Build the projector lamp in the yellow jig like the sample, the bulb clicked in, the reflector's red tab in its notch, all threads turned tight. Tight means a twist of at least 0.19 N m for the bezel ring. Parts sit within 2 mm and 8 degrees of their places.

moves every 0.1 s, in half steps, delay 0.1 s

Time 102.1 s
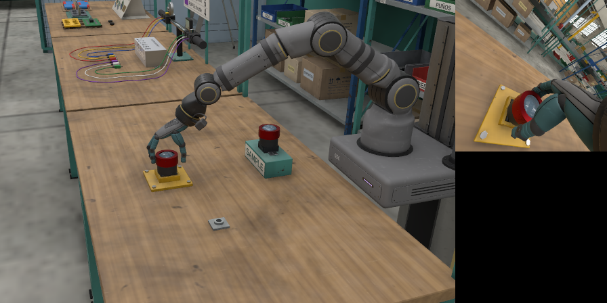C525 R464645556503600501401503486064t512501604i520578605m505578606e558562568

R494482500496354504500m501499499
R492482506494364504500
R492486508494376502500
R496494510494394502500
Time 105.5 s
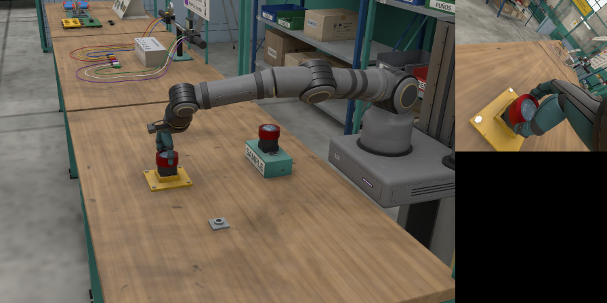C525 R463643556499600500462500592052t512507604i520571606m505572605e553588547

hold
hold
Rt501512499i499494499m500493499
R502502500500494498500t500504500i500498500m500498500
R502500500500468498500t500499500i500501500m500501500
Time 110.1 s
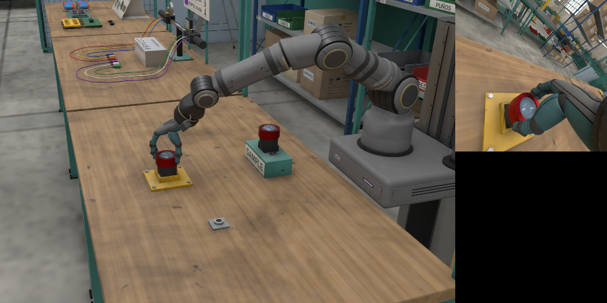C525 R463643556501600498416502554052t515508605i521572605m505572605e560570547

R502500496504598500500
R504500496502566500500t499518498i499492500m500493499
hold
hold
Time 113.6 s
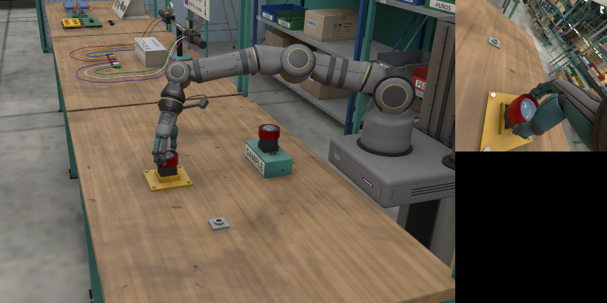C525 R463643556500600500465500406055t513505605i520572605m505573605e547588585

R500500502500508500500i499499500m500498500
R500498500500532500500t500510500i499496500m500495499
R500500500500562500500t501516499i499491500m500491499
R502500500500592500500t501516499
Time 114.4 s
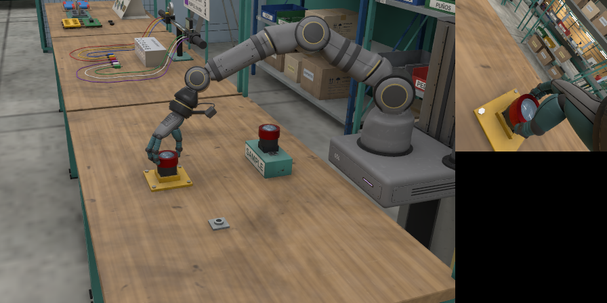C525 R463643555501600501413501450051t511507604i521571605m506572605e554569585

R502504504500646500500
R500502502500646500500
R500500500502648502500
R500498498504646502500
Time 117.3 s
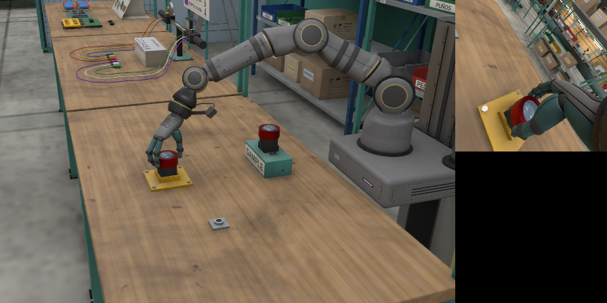C525 R463644555501600502431502428063t513502605i520577606m505577605e554570585

R500498510496426500500
hold
R502502504498482500500
R502500502
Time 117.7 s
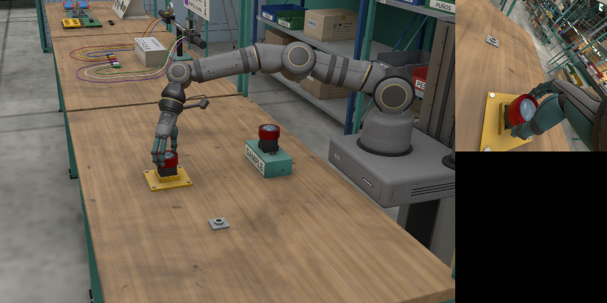C525 R463643556500600500463500407063t513502605i520577606m505577605e548586586

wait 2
Rt500501500i500498500m500497500
R500500500500502500500t500503500i500496500m500495500
Rm500495500
Rt499503500i500496500m500495500
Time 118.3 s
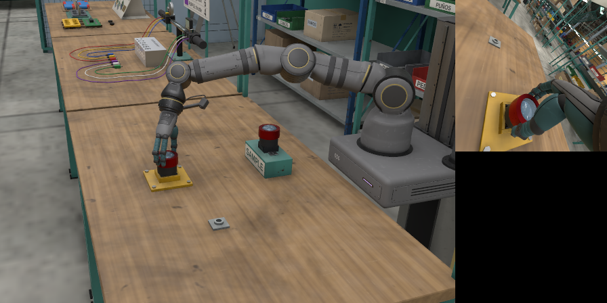C525 R463643556500600500465500406058t513503605i520575606m505574605e547587586

R500498500500502500500t499503500i500496500m500500499
R500498502500508500500t500503500i500496500m500501500
R500498500500534500500t500499500i500501500m500499500
R500500500500562500500t500505500i500498500m500496500
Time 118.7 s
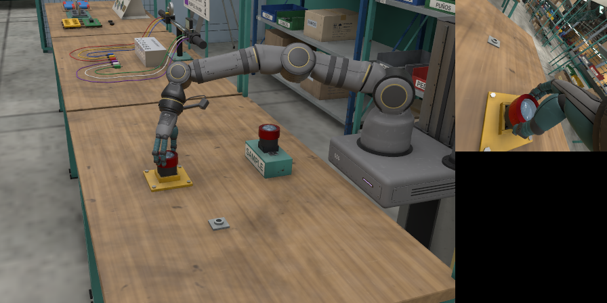C525 R463643556500600500464500407055t513505605i520572606m505574605e547587586

R502500500500592500500t501512500i499494500m500492499
R504504500500612498500t501517499i499492500m500491499
R504504502500626498500
R504506502500634500500t502516499i499492500m500491499
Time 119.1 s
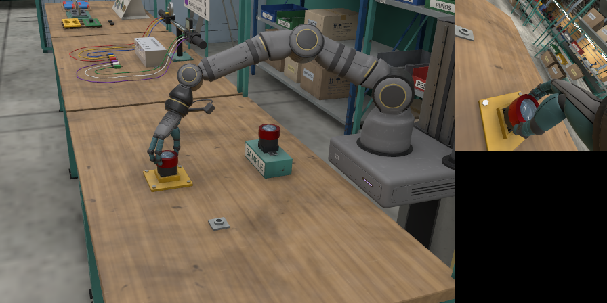C525 R463643555501600500425501434052t511506605i520571606m505572605e554569585

R504506502500636500500t504516499
R502504502500638500500t504515499i499491499
R502502502500638500500t504514499m500489499
R500500500502638500500
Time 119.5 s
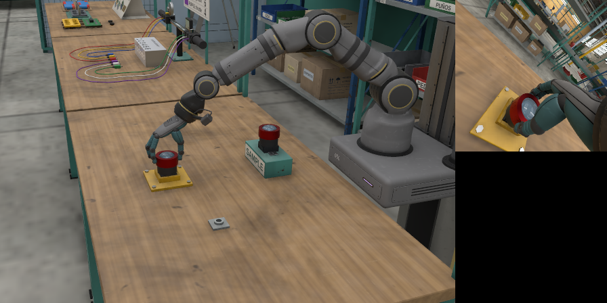C525 R463644556501600499400501492052t512508605i520573606m505573605e558562568

R500498498504618502500
R500498496506580504500
R502498496t498514499
hold
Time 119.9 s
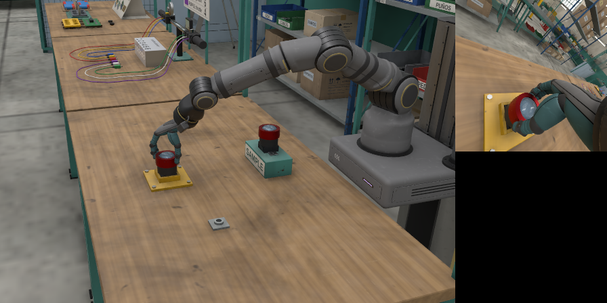C525 R463643556500600499416501554052t515507605i520572605m505572605e561570546

hold
hold
hold
Rt501508500i499495500m500495499
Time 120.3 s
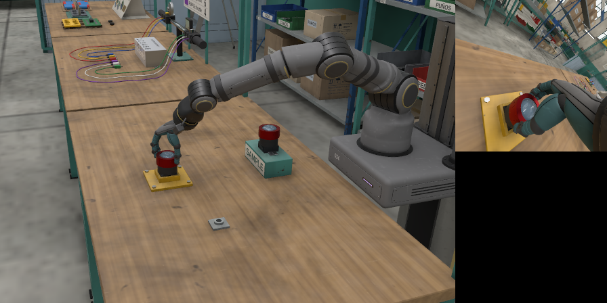C525 R463643556499600500420499559052t513507605i520572605m505572605e561572544

R500500500500494498500t500501500i500499500m500499500
R500500500498462498500t500499500i500501500m500501500
R500502502498426498500t500498500i500502500m500501500
R502502502498394498500t500498500i500502500m500502500
R502500502500380500500t500497500i500502500m500502500
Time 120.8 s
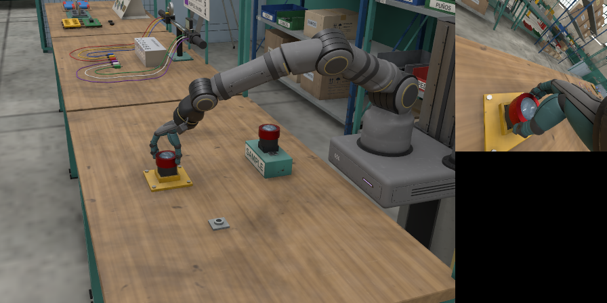C525 R463644556501600500409501541056t513505605i520574605m505574605e560566551

R500496500500374502500t500497500i500503500m500503500
R498490498498374504500m500503500
R496486500498374504500
R496486502496374504500
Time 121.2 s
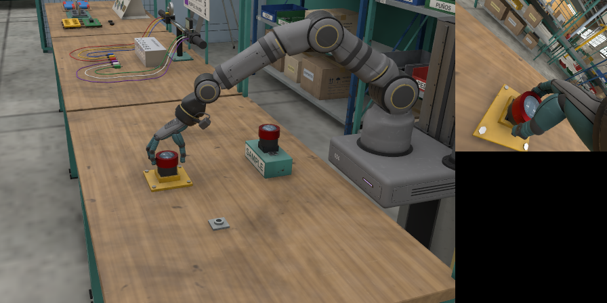C525 R464645555502600501403502476062t513503605i521577605m505578605e557564576

R494486504496372502500m500499500
R496490506496378502500t500499500
R498496508496410500500
hold
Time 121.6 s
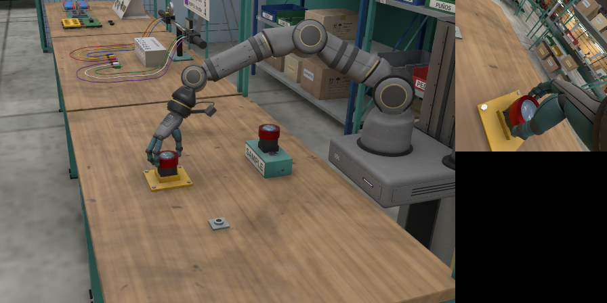C525 R463643555501600501433501426063t513502605i521578605m505578605e552574588

hold
R502500500498494500500
hold
hold
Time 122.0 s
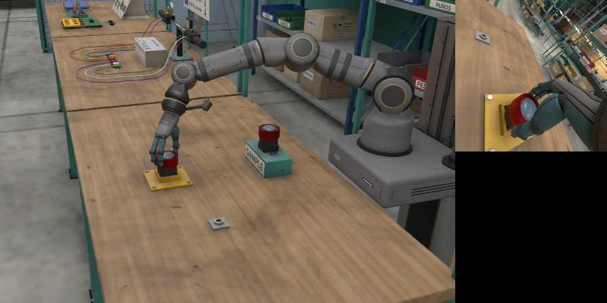C525 R463643556500600500451500413063t513502605i520578605m505577605e550581589

hold
Rt500501500i499496500m500497500
Rt500503500i499494500m500495500
R500498500500502500500i500494500
Rt500503500i500494500m500495500
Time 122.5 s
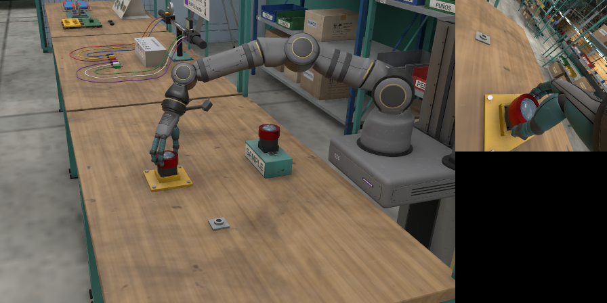C525 R463643556500600500451500413058t513503605i520573605m505574605e550581589

Rt500503500i500499500m501495500
R500500502500508500500t500503500i500501500m501500500
R500500502500534500500t500502500i500498500m500498499
R500502502500568500500t500510500i499492500m500494499
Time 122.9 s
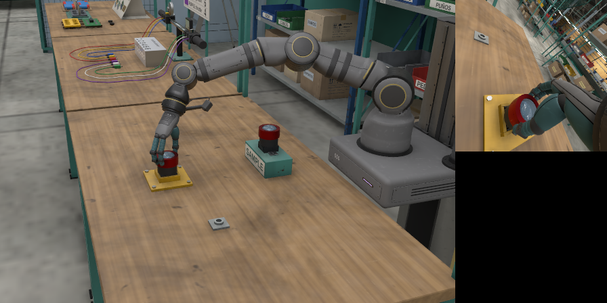C525 R463643556500600500447500415055t513505605i520573605m506573605e550580589

R502502500500594500500t501517498i499488499m499489498
R502504500502608500500t502520498i499489499
R504504502500614500500t502521498i499488499m500488498
R502504502500616500500m500488498
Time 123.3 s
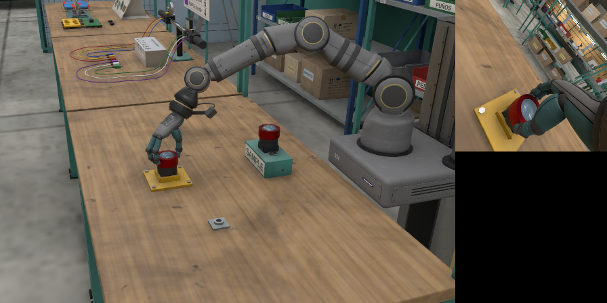C525 R463644555501600500412501453051t511507605i520570605m505572605e556566582

R502504504500610500500t504520498
R502502504500600500500t506519498m499487498
R502500504500584500500
R502500502502568500500
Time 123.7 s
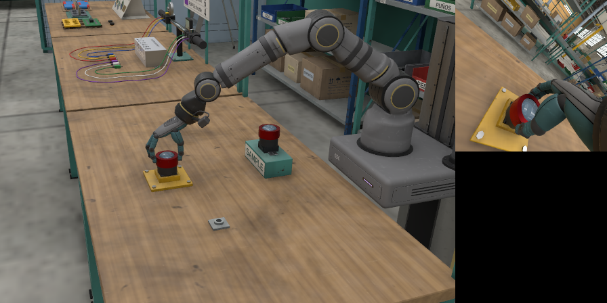C525 R463644555500600499400500506051t508508604i522570605m506573605e560562562

R502500502502546500500t510519498i497487499m499486498
hold
Rt515519498i496487499
hold
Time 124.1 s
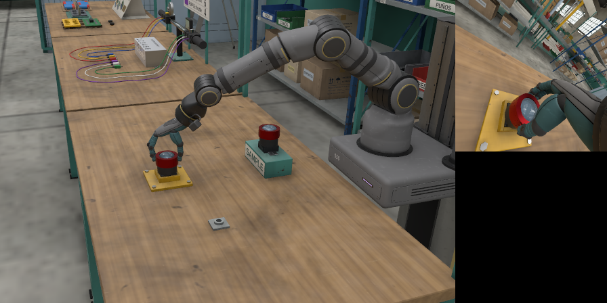C525 R463644556500600499403500524050t506508604i523570605m506572605e561564555

Rt517519498
hold
Rt513515499i497490499m499490498
Rt504505500i499497500m499497500
Rt499500500i500501500m500501500
Rt499499500i500501500m500501500
R502498500t500498500i500501500m500501500
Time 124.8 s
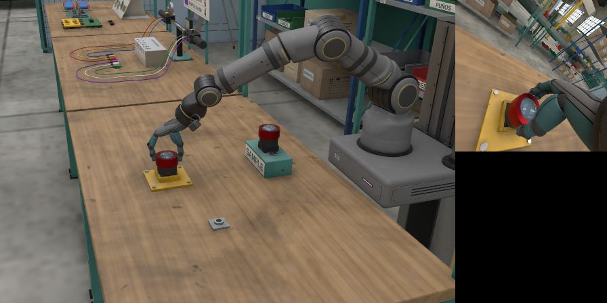C525 R463644556500600500403500525053t506507604i523572605m506574605e561564554

R502482500t501497500i500502500m500502500
R504464502500500502500t502494500i499506500m500505500
R514442502498500512500t504491501i498510500m500509500
R526430504496500524500t505493501i498507500m499506500
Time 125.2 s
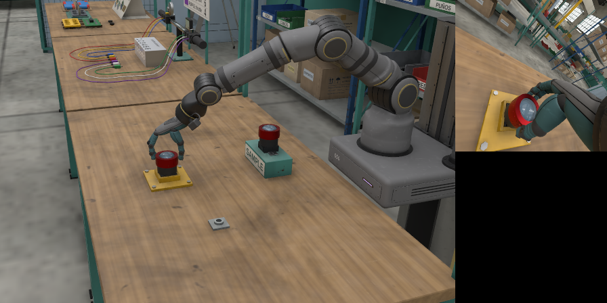C525 R463641556500600500403500525062t507503604i522577605m506577605e562562554

R538428505495500536500t504496500
R544434507495500544500t503499500i499500500
R542446507495500542500
R536458505495500534500
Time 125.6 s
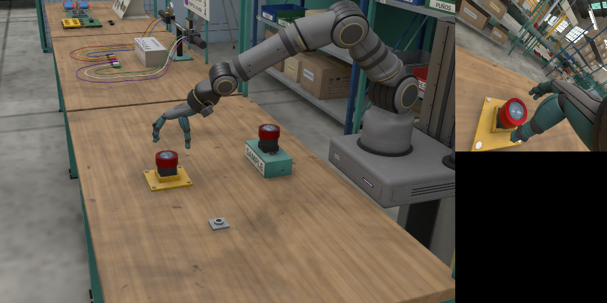C525 R468630556481598498405482525073t512497605i521582605m505582605e574552551

R526472506494500524500
R516482504496500516500t501500500
hold
hold
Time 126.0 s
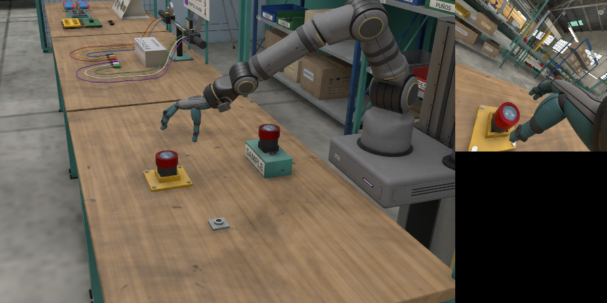C525 R472625557467594495408470526073t512497605i520582605m505582605e580550548

hold
hold
hold
hold
